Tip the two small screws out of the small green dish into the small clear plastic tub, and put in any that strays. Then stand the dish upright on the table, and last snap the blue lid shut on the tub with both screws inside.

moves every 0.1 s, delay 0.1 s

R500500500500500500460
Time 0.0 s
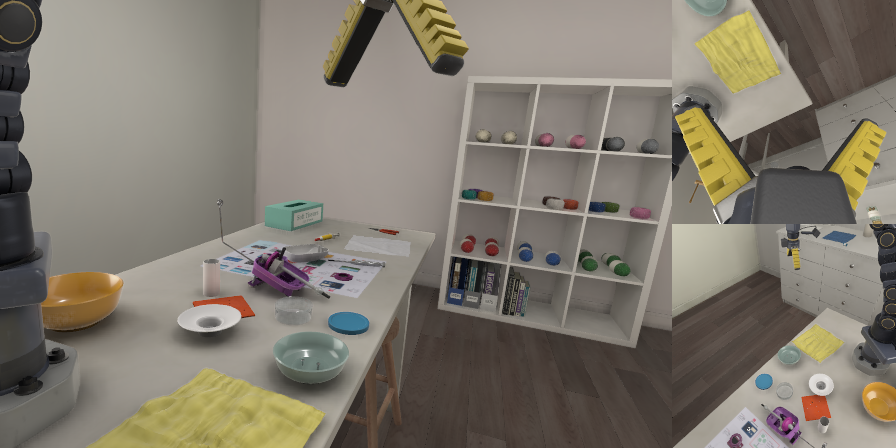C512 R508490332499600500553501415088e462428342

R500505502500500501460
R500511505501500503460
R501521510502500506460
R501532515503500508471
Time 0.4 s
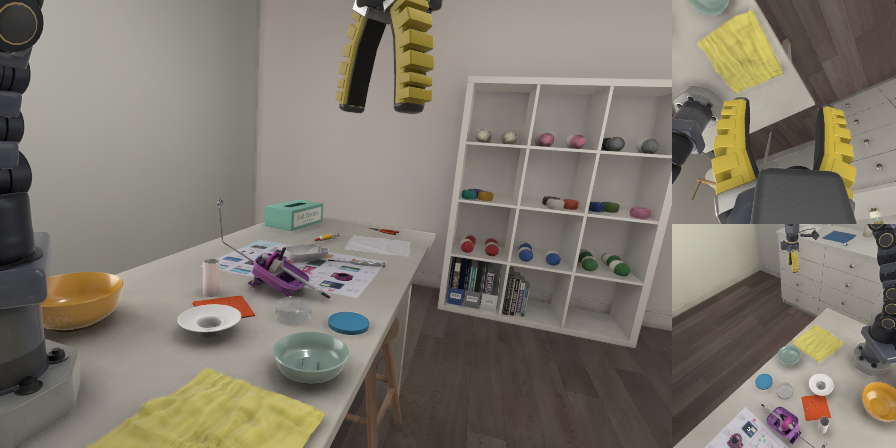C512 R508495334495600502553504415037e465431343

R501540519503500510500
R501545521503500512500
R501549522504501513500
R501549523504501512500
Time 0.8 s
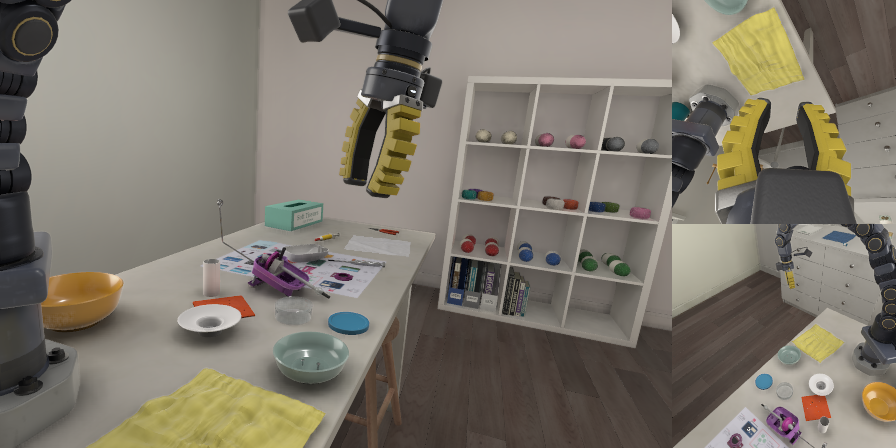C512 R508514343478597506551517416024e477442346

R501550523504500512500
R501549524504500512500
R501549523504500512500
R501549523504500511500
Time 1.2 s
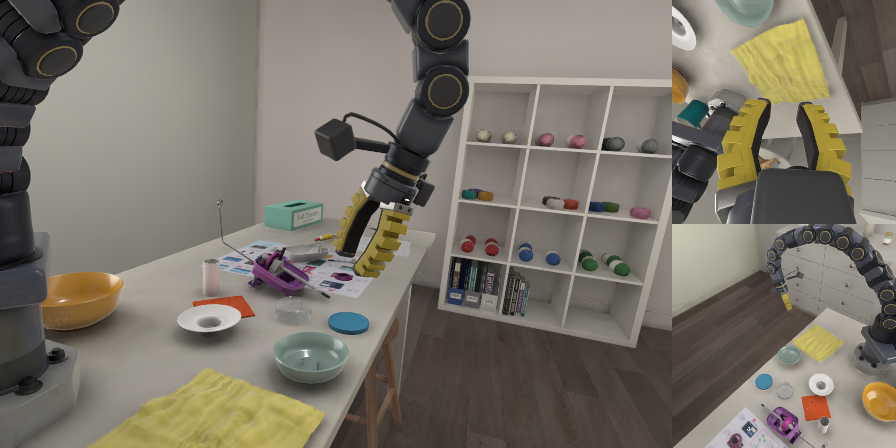C512 R508538354458590511546532417024e491459350

R500549523504500510500
R500549522503500510500
R498546520503501511500
R497541518504501511500
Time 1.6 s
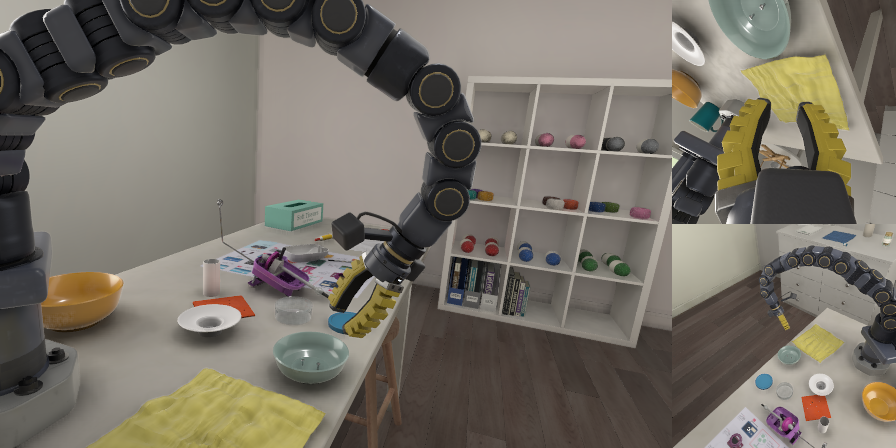C512 R507557363445582515540541418024e501480354

R498531514503500509500
R497522510502500507500
R498512505502500504500
R499504501501500502500
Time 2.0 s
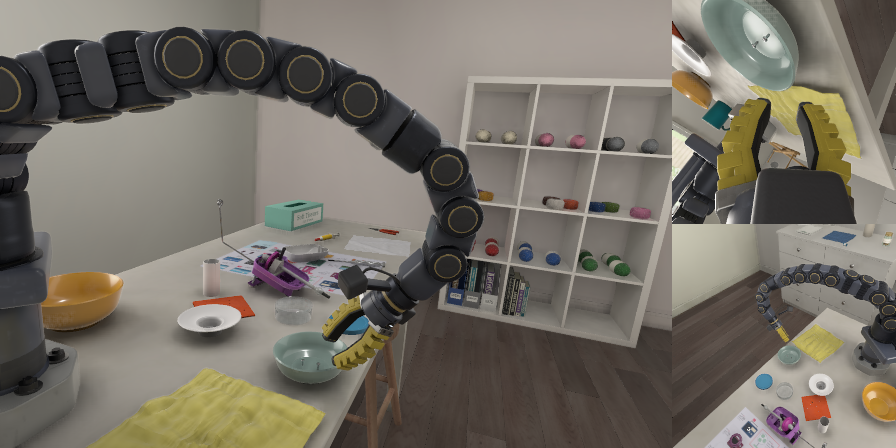C512 R506567367436575517535548419024e506493356

hold
hold
R499507502500500500495
R498514505
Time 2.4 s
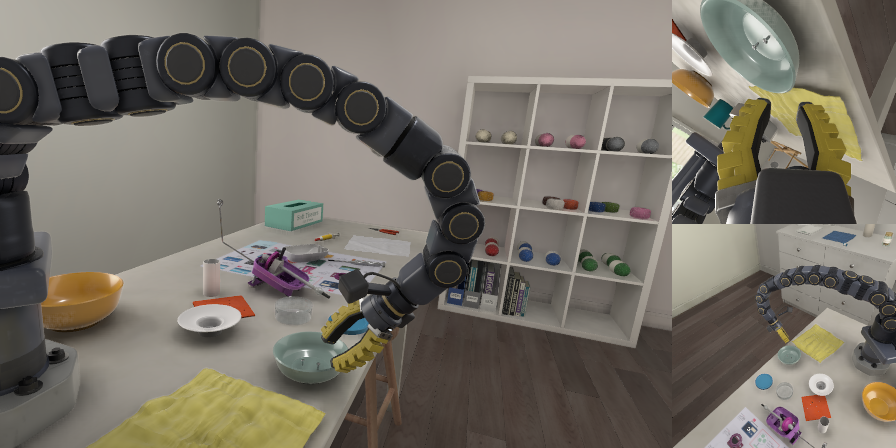C512 R506568367436575517534548419023e506494356

R497520507
R496522507
R496519507
R497514505
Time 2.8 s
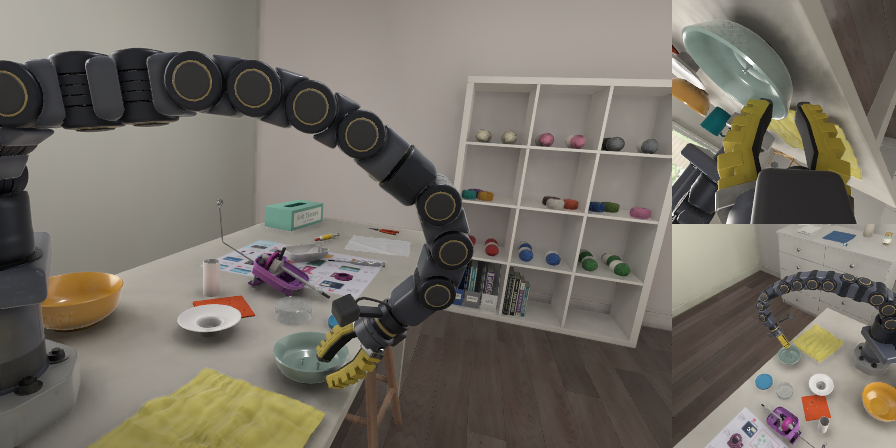C512 R504577370436575517534548419021e506501358

R499508503500500499500
R500504501
R500501500
R500500500500500500479
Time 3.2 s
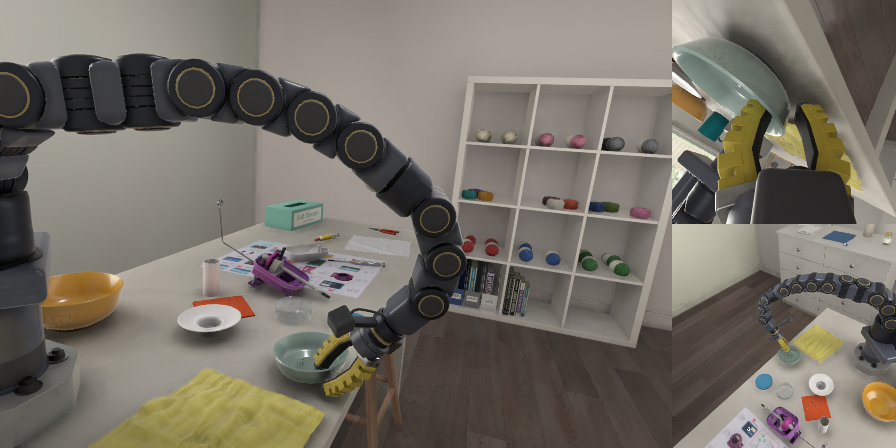C512 R504579371436575517535548419021e506503359

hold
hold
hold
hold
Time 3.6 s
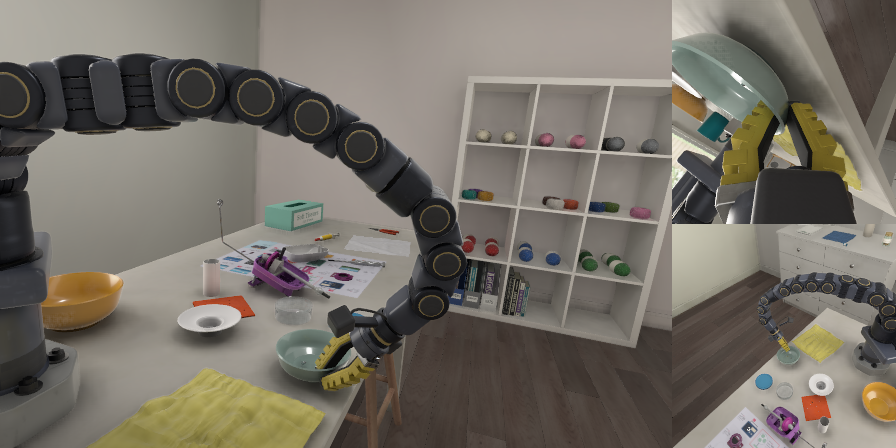C512 R504579371436575517535548419000e506503359

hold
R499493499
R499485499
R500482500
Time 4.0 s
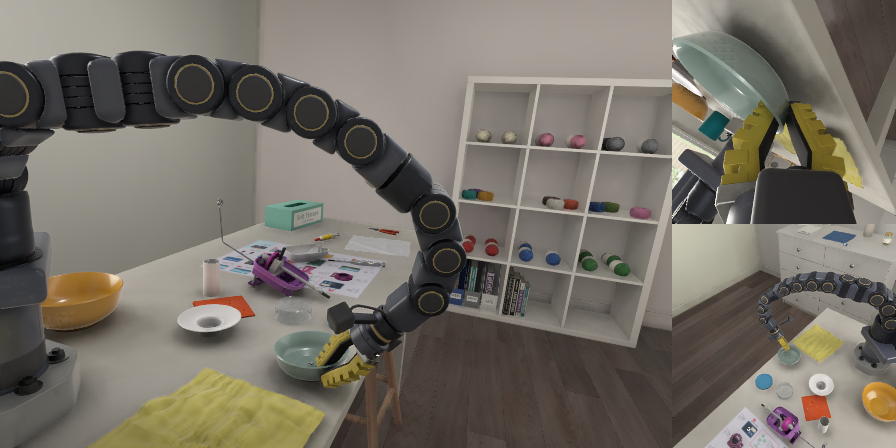C512 R503575371436575517535548419005e506500359

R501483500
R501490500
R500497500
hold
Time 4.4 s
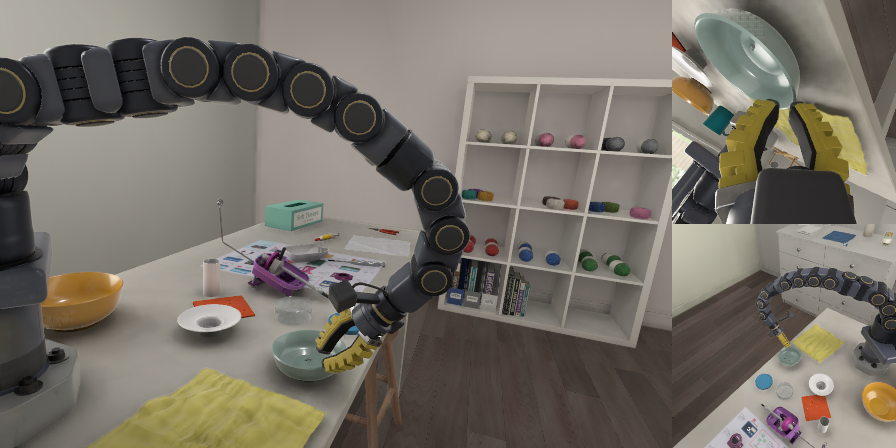C512 R504571371436575517535548419010e505496359

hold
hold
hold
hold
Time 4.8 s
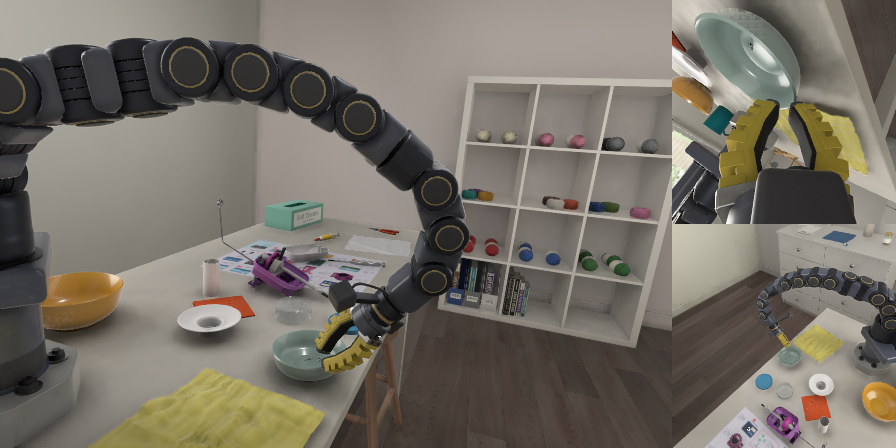C512 R504571371436575517535548419010e505496359

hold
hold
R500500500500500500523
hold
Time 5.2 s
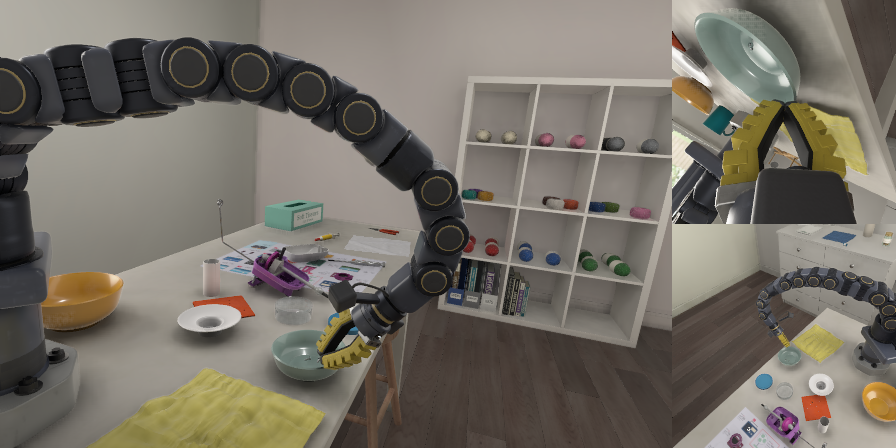C512 R504571371436575517535548419000e505496359

hold
hold
R500500500500500500495
R502501498
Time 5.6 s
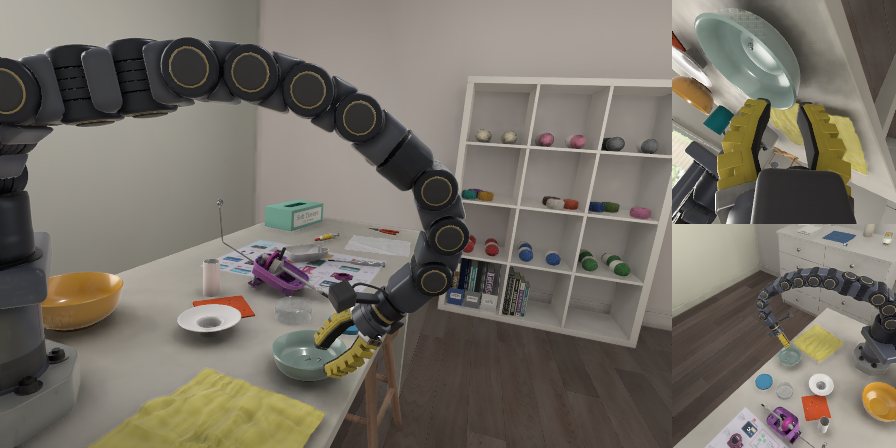C512 R504571371436575517535548419022e505496359

R503504497
R500511500
R497516505
R496515507
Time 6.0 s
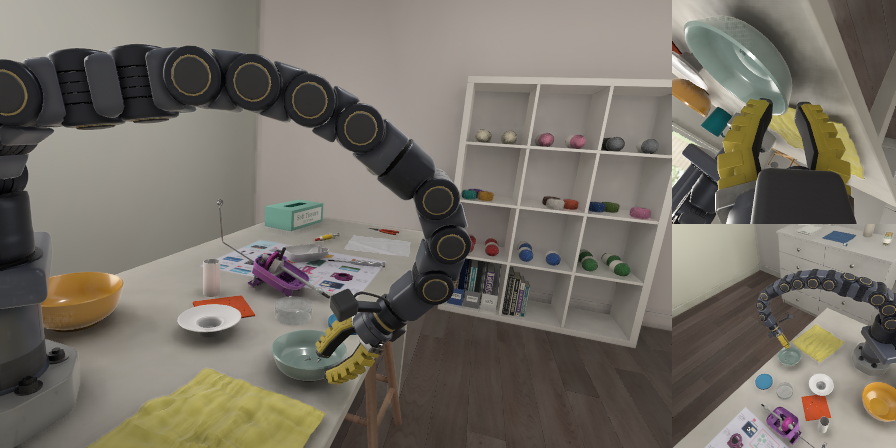C512 R504576371436575517535548419021e506500359

R497511505
R499506502
hold
hold
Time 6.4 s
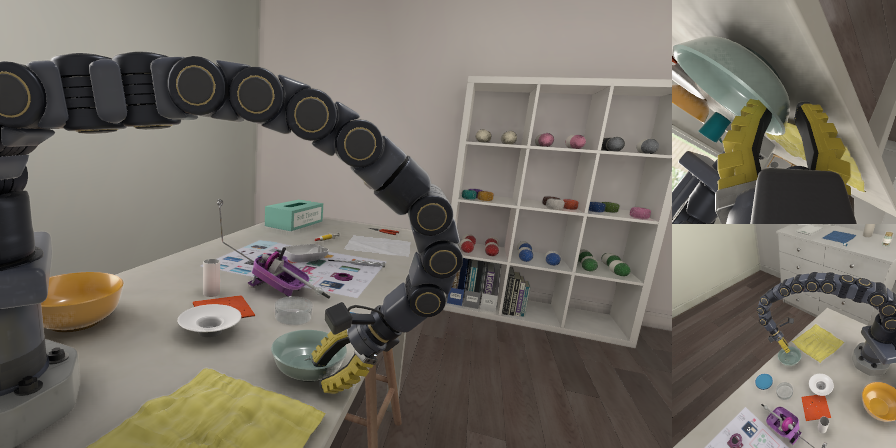C512 R503579372436575517535548419021e506502360

R499500500500500501478
hold
hold
hold
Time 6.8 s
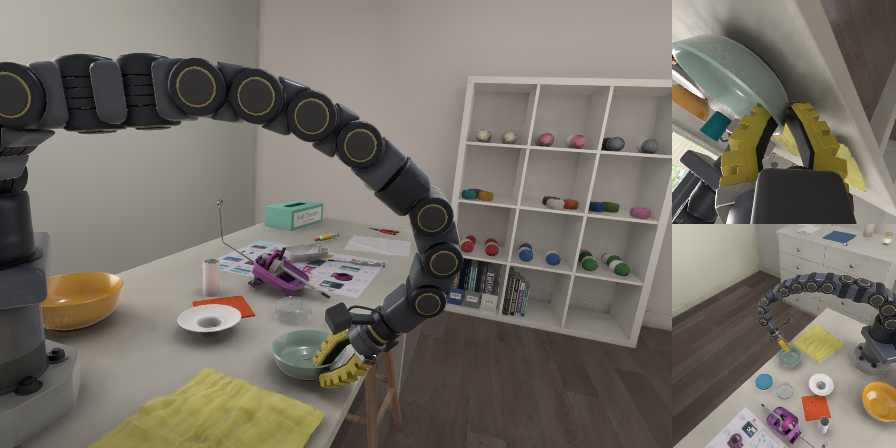C512 R503579372436575517534548419001e506503360

hold
hold
R500493500
R500485500
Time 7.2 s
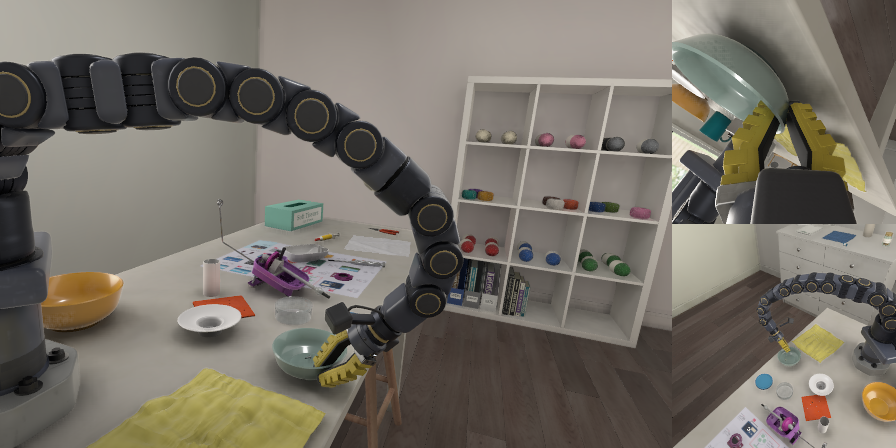C512 R503577372436575517534548419000e506502360

R500482500
R501483500
R501490500
hold
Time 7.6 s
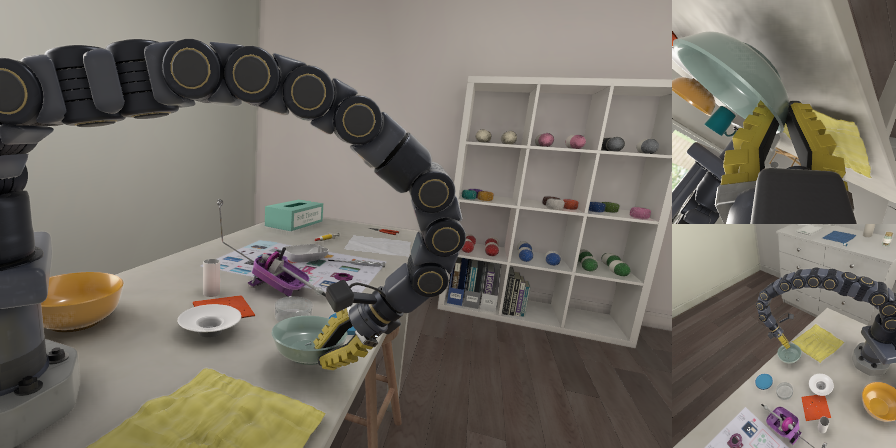C512 R503571372436575517534548419000e505496360

hold
hold
R502496506500500498500
R505493513500500497500
R507488521497498494500
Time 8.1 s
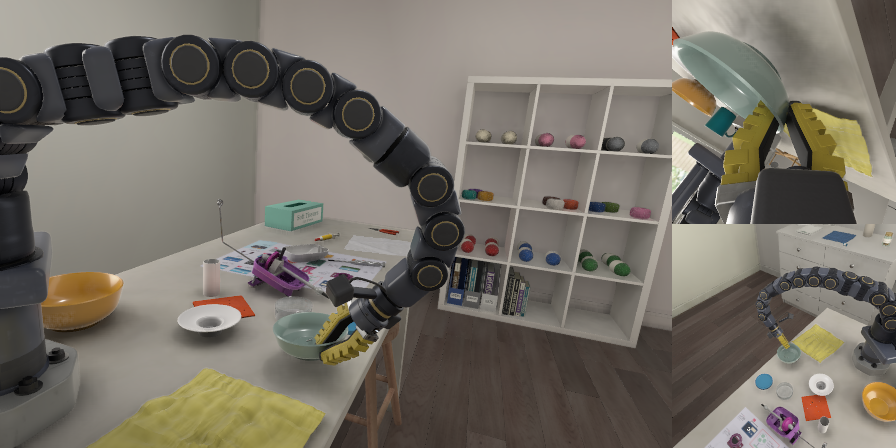C512 R504570375438576517536547419000e505494362

R509484527494497490500
R510483529492497488500
R508485530491496487500
R507486529491496486500
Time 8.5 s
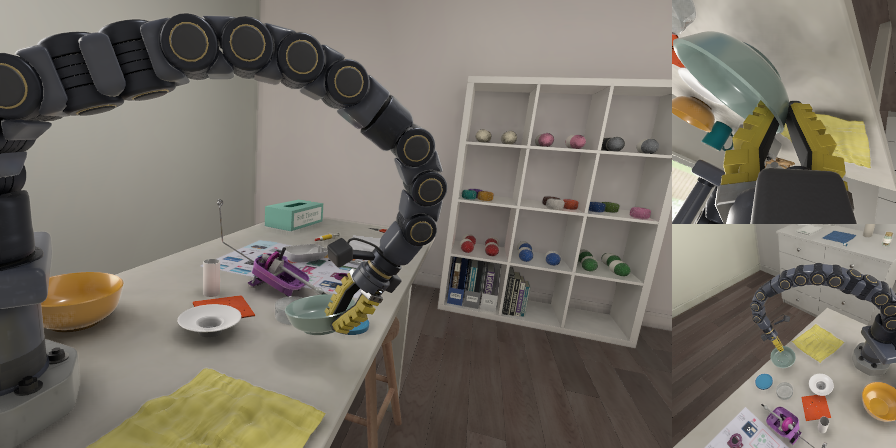C512 R507564387451587505547531417000e500484376

R507487529491496486500
R506490528491495487500
R504491527491495486500
R504493527492495486500
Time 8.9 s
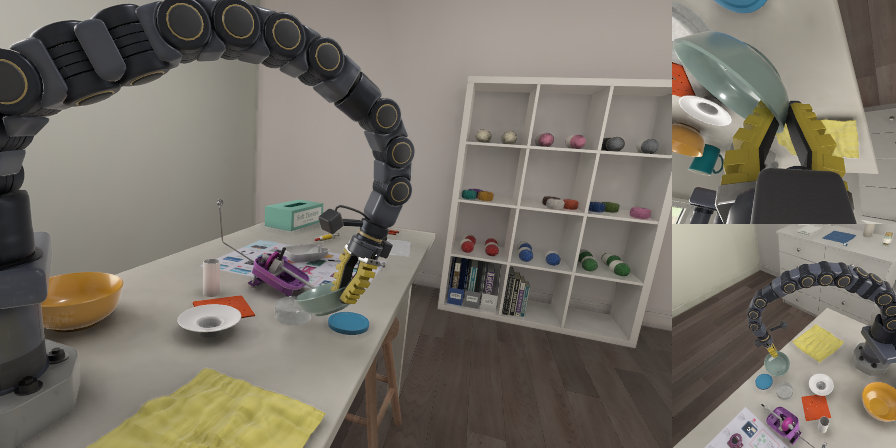C512 R509558401475596489558506419000e491477391

R502495525492495487500
R501497521494496489500
R501498515496497491500
R500499508
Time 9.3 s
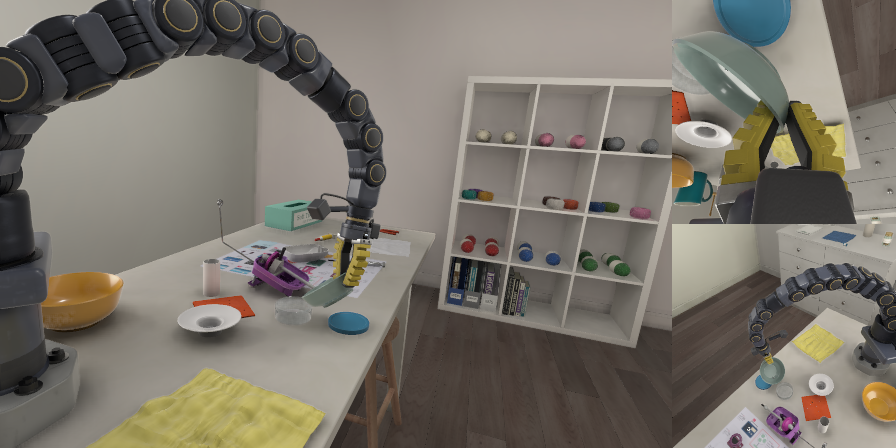C512 R509557409490598481562491422000e483475402

hold
R500499500500500500500
hold
R500499500499500499500
R498498502497499496500
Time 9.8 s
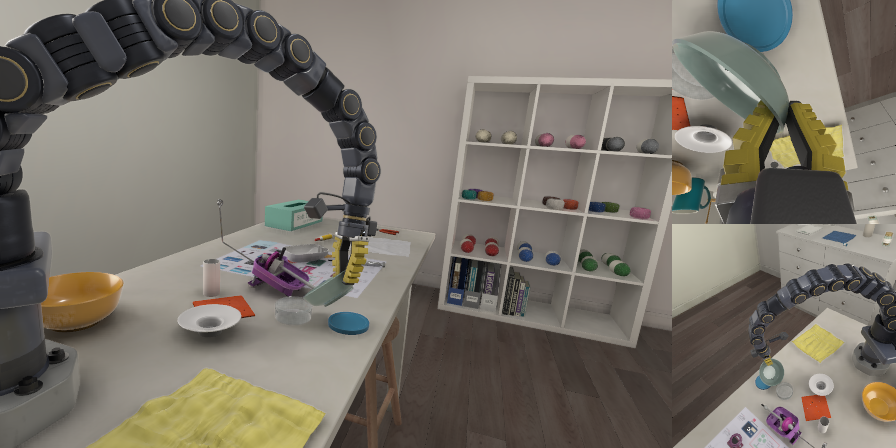C512 R509557409492598479562488422000e482475403

R495497505496497492500
R491495509494495488500
R489494510493495486500
R487494509492495485500
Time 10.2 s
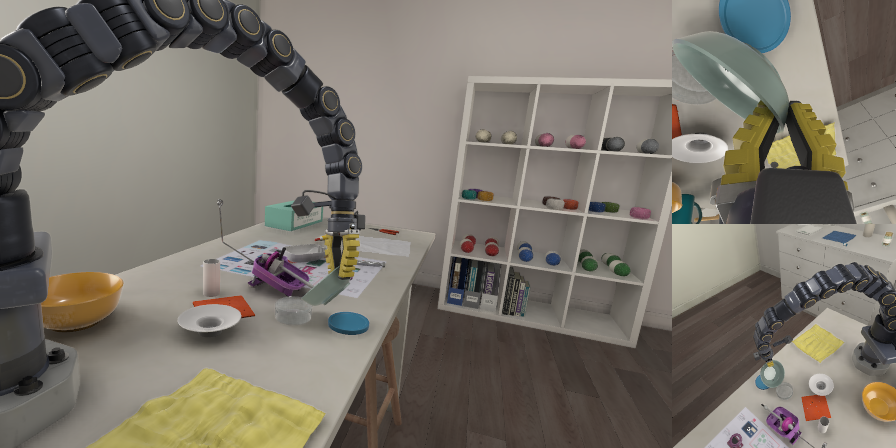C512 R505555413512595471563470428000e471473410

R487493509492494484500
R486495509493494484500
R486496509493494484500
R487497508493495484500
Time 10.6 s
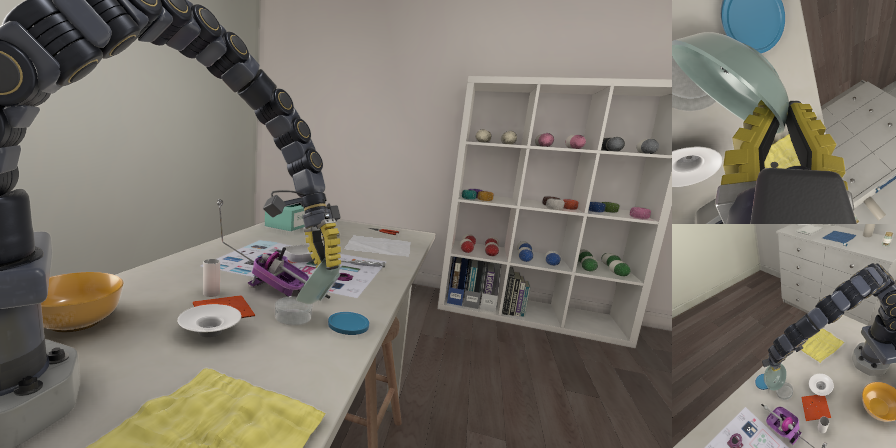C512 R499553416538585464559448438000e451474420

R487498506493495484500e460513517
R487498506494495484500e463513516
R488498506494495484500e464516514
R489499505494495483500e466519511
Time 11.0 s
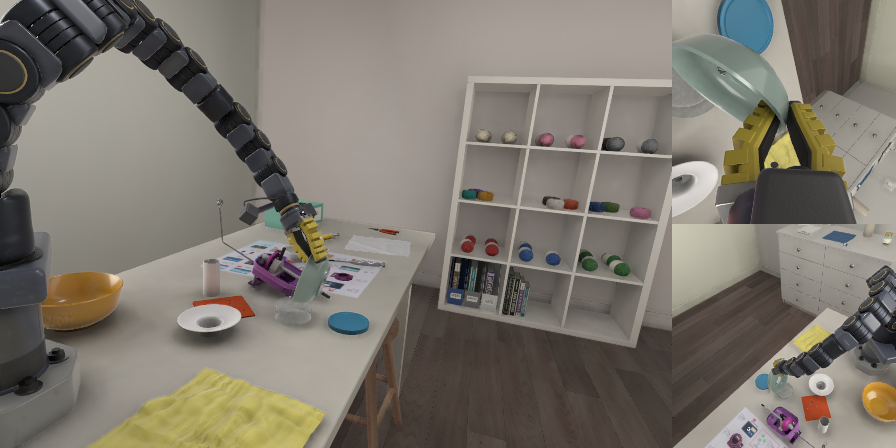C512 R494552418558572461549432446000e434480425

R489499505494495483500e467521509
R488500504495496483500e470520508
R488501503495496483500e474520508
R489501502496496485500e478519507
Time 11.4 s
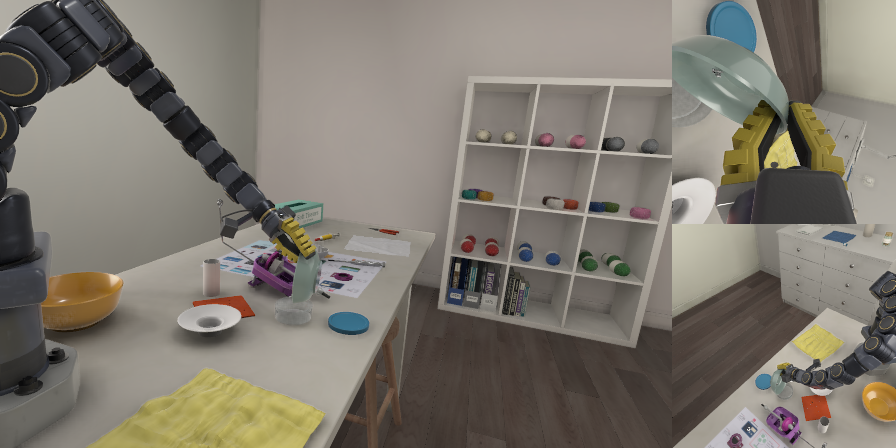C512 R489553419577551462533417455000e421489428

R491500502497497486500e482516506
R491501502497497487500e485516505
R492501502498497488500e487516504
R492501501498497488500e488516503
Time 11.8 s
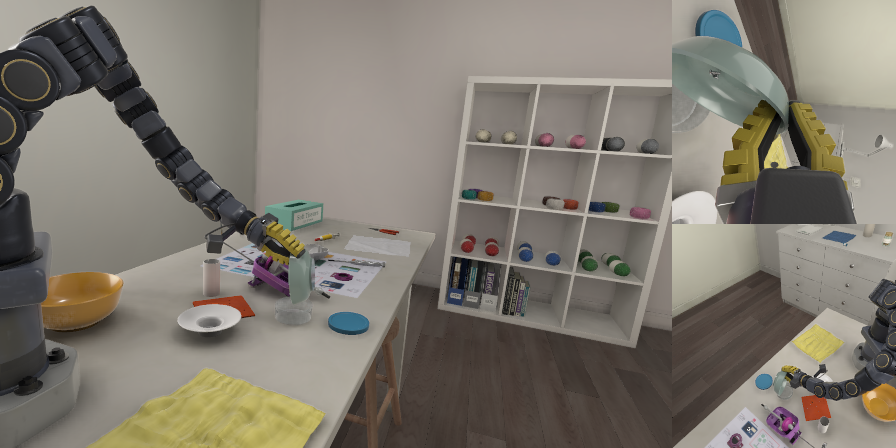C512 R485553420588532465517410460000e413496430

R492501500498497488500e489517503
R492502500498497488500e490518502
R492502500499497488500e492518501
R492502499499497489500e493517501
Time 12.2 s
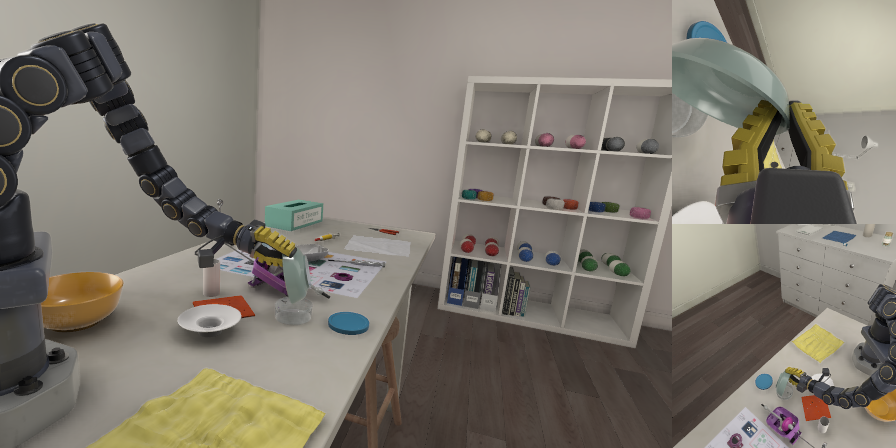C512 R481554420594515469502408462000e409504431

R494502499499498491500e495514501
R497501500500499495500
hold
hold
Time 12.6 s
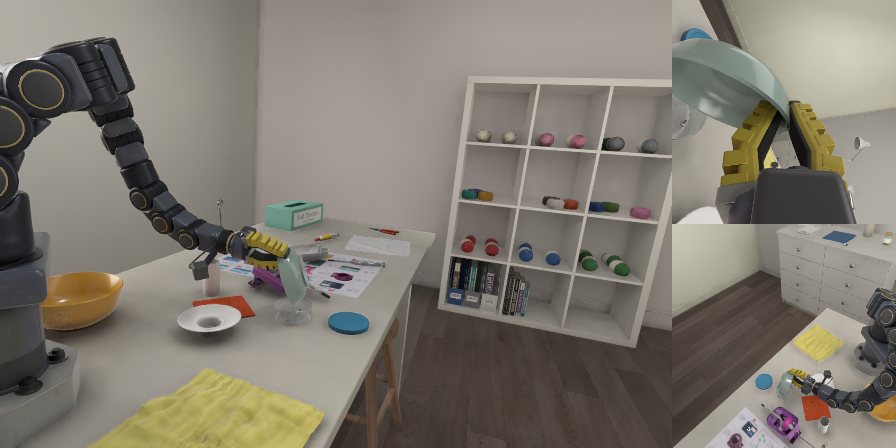C512 R480554420595509471497408462000e408508431

R503496501500502504500
R507493501501504509500e511478510
R511492501502506513500
R513492500503507516500
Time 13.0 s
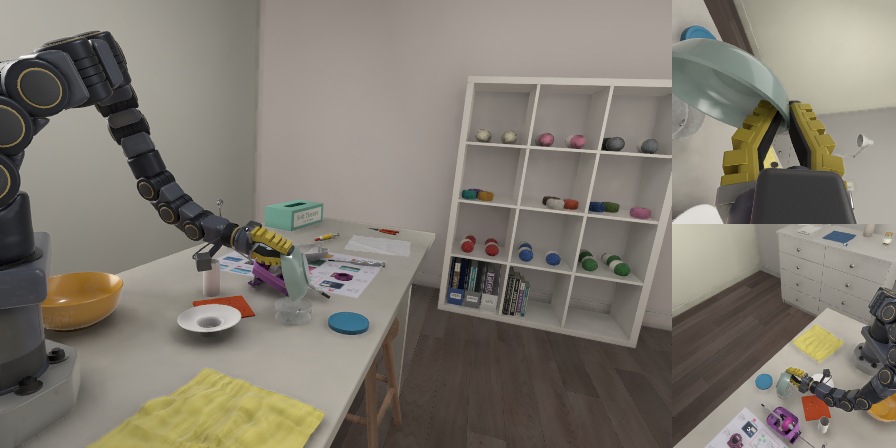C512 R484552420590523464508408461000e412500434

R514492499504507517500
R515493497504507518500
R515494496505507517500
R514496495506507517500
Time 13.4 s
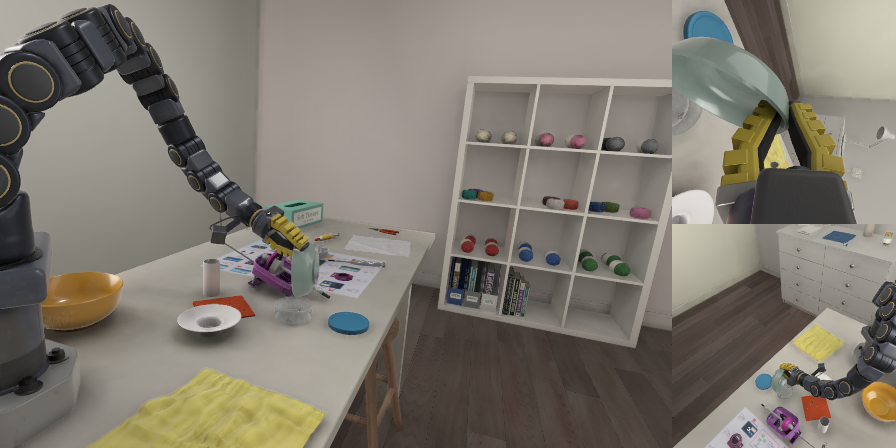C512 R489549420579545458525414455000e426484434

R515497493506506517500
R514498492506506517500
R513500490507506517500
R513501489508506516500
